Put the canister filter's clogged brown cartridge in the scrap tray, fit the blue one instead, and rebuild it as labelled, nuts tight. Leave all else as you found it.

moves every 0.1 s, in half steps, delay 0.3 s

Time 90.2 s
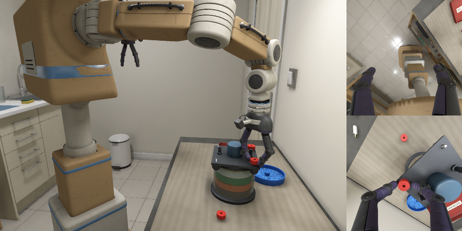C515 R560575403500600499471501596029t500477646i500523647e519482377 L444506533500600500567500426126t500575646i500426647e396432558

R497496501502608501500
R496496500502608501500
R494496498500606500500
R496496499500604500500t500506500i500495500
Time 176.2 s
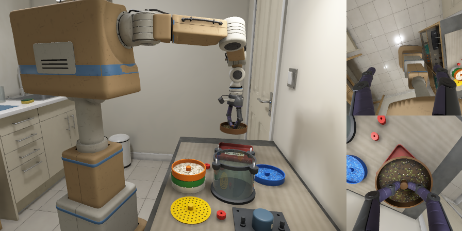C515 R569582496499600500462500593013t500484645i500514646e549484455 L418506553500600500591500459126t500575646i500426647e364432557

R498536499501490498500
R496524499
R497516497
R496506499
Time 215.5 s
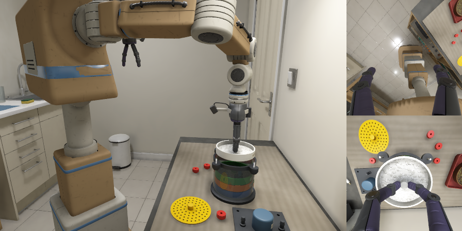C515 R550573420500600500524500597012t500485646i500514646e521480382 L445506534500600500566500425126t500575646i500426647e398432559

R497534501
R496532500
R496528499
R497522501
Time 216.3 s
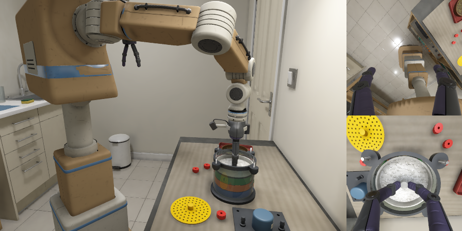C515 R550586420500600500524500597012t500485646i500514646e522484386 L445506534500600500566500425126t500575646i500426647e398432560

hold
Rt500505498i500492497
Rt500500501i500499500
Rt500498500i500502500
R496494500t500496500i500504500
R496474500t500493499i500508499
R496452499t500493500i500508500
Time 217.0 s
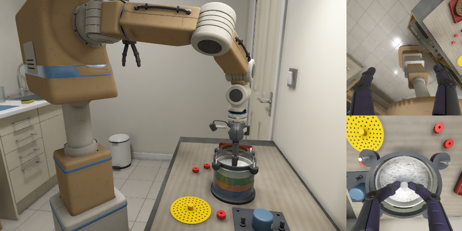C515 R550587420500600500524500597015t500483646i500515647e522485386 L445506534500600500566500425126t500575646i500426647e398432560

R489438494500496500500t500496500i500505500
R480436490500494500500
R463446480500494500500
R446458467499492502500
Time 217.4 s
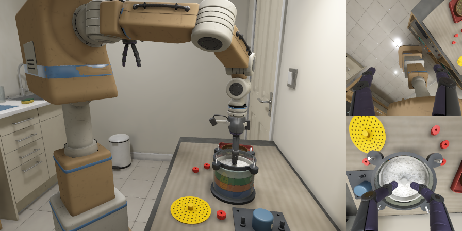C515 R549578420500600500523500597030t500476646i500523646e521481382 L445506534500600500566500425126t500575646i500426647e398432560

R431474455499492502500
R420488451500490500500
R416500450499490502500
R424508453499492502500
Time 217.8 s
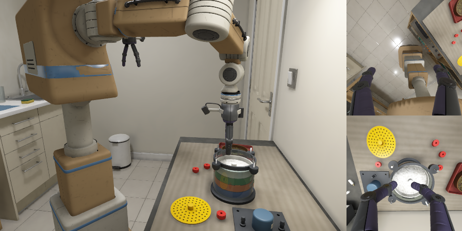C515 R539570413501600500518499598030t500476646i500523646e515478371 L445506534500600500566500425126t500575646i500426647e398432560

R434520459499492502500
R439534464499492502500
R445548469500492500500
R453558472500492500500
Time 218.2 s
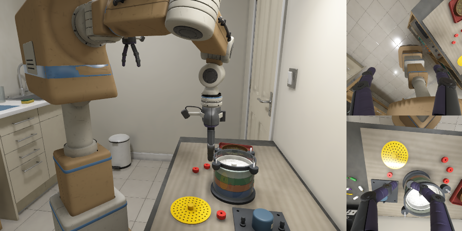C515 R524572403501600500511500599030t500476646i500523646e506479359 L445506534500600500566500425126t500575646i500426647e398432560

R465566479502492501500
R476568485502492501500
R483562489500494500500
R488554493501494498500
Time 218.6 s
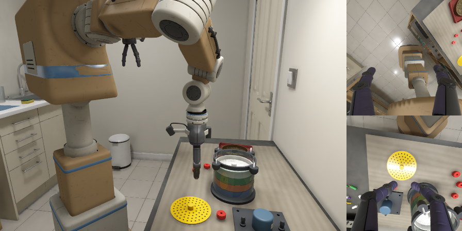C515 R514585397500600500505500600030t500476646i500523646e504480357 L445506534500600500566500425126t500575646i500426647e398432560

R492544497
R496532500500498500500
R496522500
R496514500
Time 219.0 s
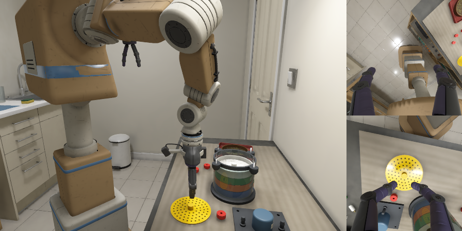C515 R512597395500600500501500600030t500476646i500523646e508484361 L445506534500600500566500425126t500575646i500426647e398432560

hold
hold
hold
hold
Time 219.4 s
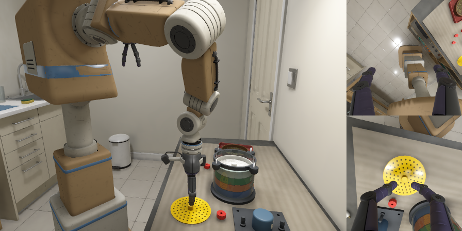C515 R512601395500600500500500600030t500476646i500523646e509486363 L445506534500600500566500425126t500575646i500426647e398432560

hold
R497516501
R496534500
R496534500
R496524499t500505500i500496500
R496512499
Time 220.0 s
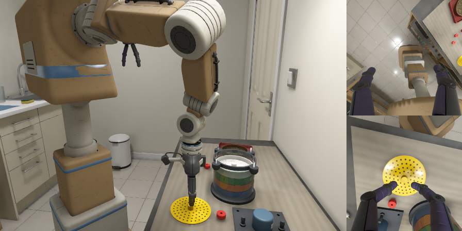C515 R512604396500600500501500600030t500476646i500523646e511488366 L445506534500600500566500425126t500575646i500426647e398432560

Rt500505500i500496500
Rt500505500i500496500
Rt500505500i500496500
Rt500505500i500496500
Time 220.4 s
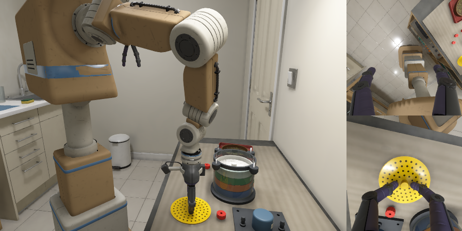C515 R511609395500600500500500600023t500480646i500520646e511490367 L445506534500600500566500425126t500575646i500426647e398432560

R497498501t500505500i500495500
Rt500502499i500496499
R497498501t500506497i500490496
R497494501t500510495i500484493
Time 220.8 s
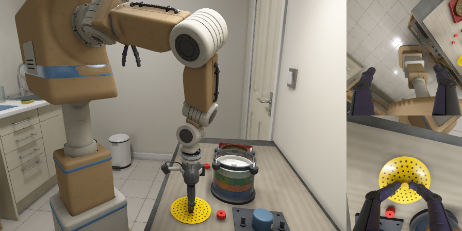C515 R511609395500600500501500600015t500486647i500517647e511490367 L445506534500600500566500425126t500575646i500426647e398432560

R498474499
R498450499501502498500t500511496i500484494
R498426499500506500500
R497408501500508500500
R499400502500508500500
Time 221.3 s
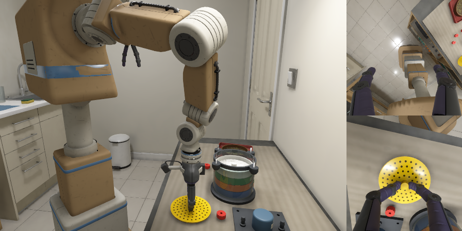C515 R512606396500600500501500600013t500486646i500515646e510487364 L445506534500600500566500425126t500575646i500426647e398432560

R503400503500508500500
R510410508499508502500
R519418513499508502500
R529432519497508501500
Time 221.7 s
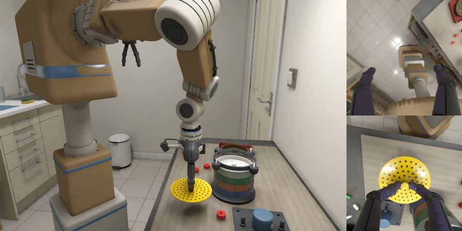C515 R512586396501600501506499600012t500486646i500515646e502479355 L445506534500600500566500425126t500575646i500426647e398432560

R539442527498508499500
R551454536500508500500
R559468541500508500500
R569480545498508499500
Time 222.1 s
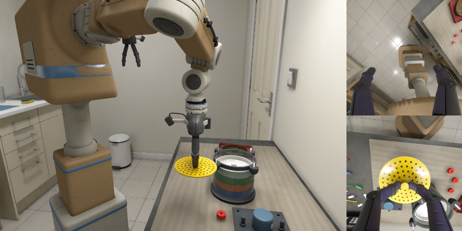C515 R517570399500600500512500599012t500486646i500515646e502477355 L445506534500600500566500425126t500575646i500426647e398432559

R570492547498506499500
R566498546500506500500
R561500542501506498500e541500558
R551502534501506498500
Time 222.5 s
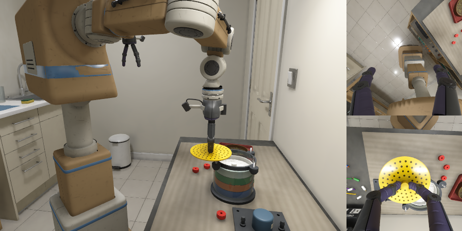C515 R531565408500600500518500598012t500486646i500515646e512479365 L445506534500600500566500425126t500575646i500426647e398432560

R545502529499506497500
R532506523
R523508519501502498500
R513508511
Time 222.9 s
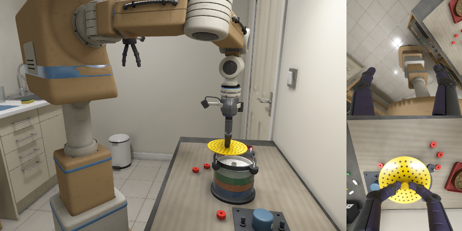C515 R544566416499600500522500597012t500486646i500515646e518479376 L445506534500600500566500425126t500575646i500426647e398432560

R506506507
hold
R498498499
hold
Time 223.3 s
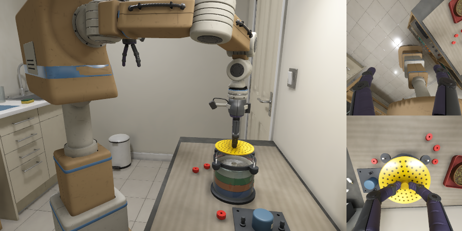C515 R550569420500600500524500597012t500486646i500515646e520480381 L445506534500600500566500425126t500575646i500426647e398432559

hold
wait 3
R494510500
R494522498
R494526498
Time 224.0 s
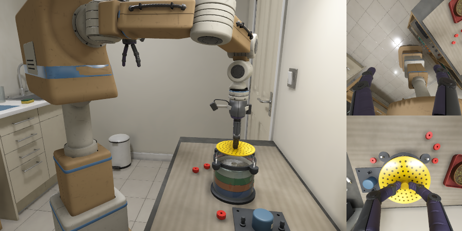C515 R550569420500600500524500597012t500486646i500515646e520480381 L445506534500600500566500425126t500575646i500426647e398432560

R496526500
R496526500
R497524501
R496522499
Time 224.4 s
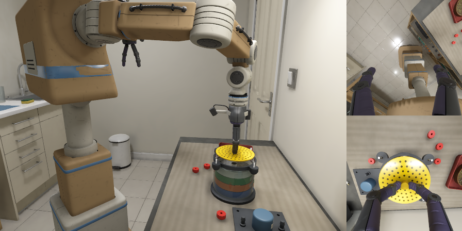C515 R550575420500600500524500597012t500486646i500515646e520482381 L445506534500600500566500425126t500575646i500426647e398432559

R496518499
R498514499
R497508501
R496504500
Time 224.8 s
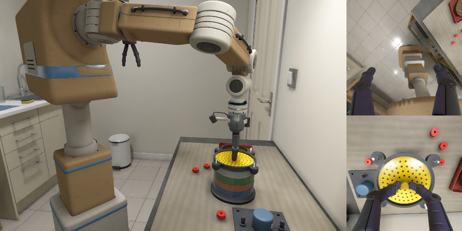C515 R550581420500600500524500597012t500486646i500515646e521485383 L445506534500600500566500425126t500575646i500426647e398432560

hold
hold
Rt500505498i500492497
Rt500499500i500499500
Rt500498500i500502500
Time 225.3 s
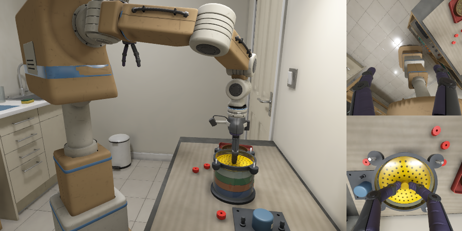C515 R550582420500600500524500597013t500486646i500515646e521485383 L445506534500600500566500425126t500575646i500426647e398432559

R497494501t500496500i500504500
R496476499t500488500i500511500
R498454495t500476500i500523500
R498444482500498500500t500480500i500518500
R502448467
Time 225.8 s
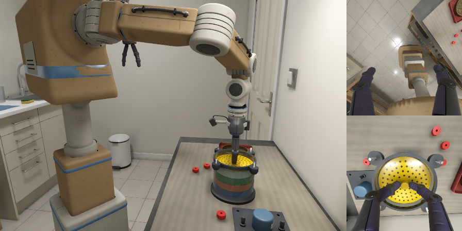C515 R550581420500600500524500597023t500481646i500520647e521485382 L445506534500600500566500425126t500575646i500426647e398432559

R507458445500498500500t500497500
R510472427500496500500
R513486413
R514498405498496499500
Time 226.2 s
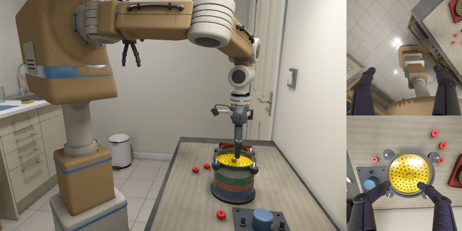C515 R551571413500600501523499597060t500461646i500538647e518481376 L445506534500600500566500425126t500575646i500426647e398432559

R512510409
R512520415498496499500
R511528429
R510538438500498500500
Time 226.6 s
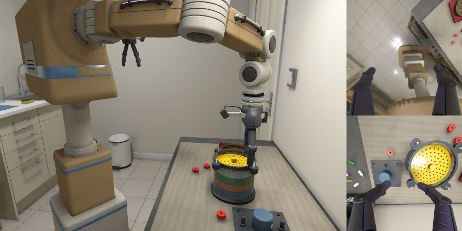C515 R554570393500600500520500598060t500461646i500538647e513480367 L445506534500600500566500425126t500575646i500426647e398432560

R505550451500498500500
R504556461501496498500
R502556473
R499552485499498497500
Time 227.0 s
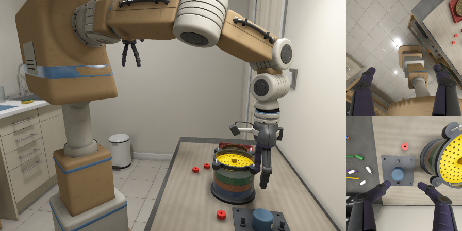C515 R557579379499600500518500598060t500461646i500538647e512482366 L445506534500600500566500425126t500575646i500426647e398432560

R496544492
R497534497
R497524501e509512521
R496514499500500500500
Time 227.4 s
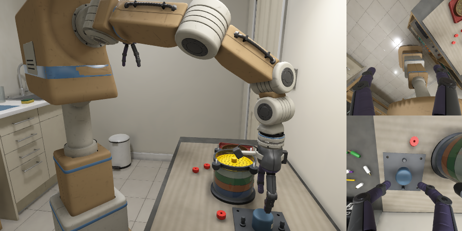C515 R558591375500600500516500599060t500461646i500538647e514487370 L445506534500600500566500425126t500575646i500426647e398432560

R497504501
hold
R496496500
hold
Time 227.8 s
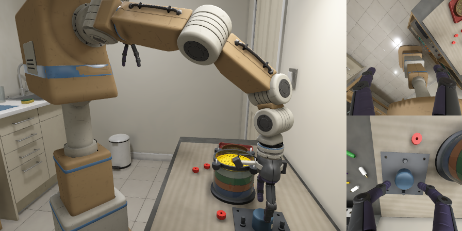C515 R558596375500600500516500599060t500461646i500538647e515489373 L445506534500600500566500425126t500575646i500426647e398432560

hold
R496512500
R496528500
R497536501
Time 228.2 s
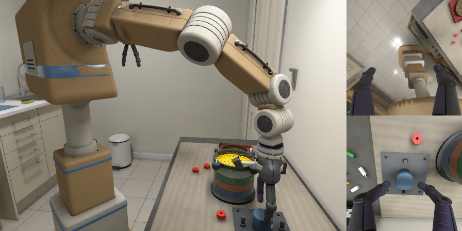C515 R558596375500600500516500599060t500461646i500538647e515489372 L445506534500600500566500425126t500575646i500426647e398432560

R497534501
R496526500
R496518500t500505500i500495500
R496508500
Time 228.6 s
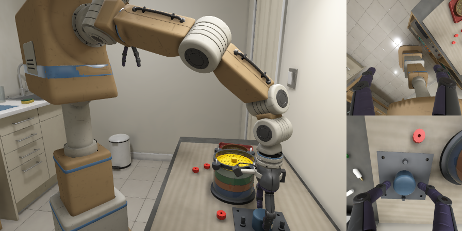C515 R558603375500600500516500599060t500461646i500538647e516495377 L445506534500600500566500425126t500575646i500426647e398432560

Rt500505500i500495500
R498496499t500505500i500495500
Rt500505500i500495500
Rt500501500i500499500
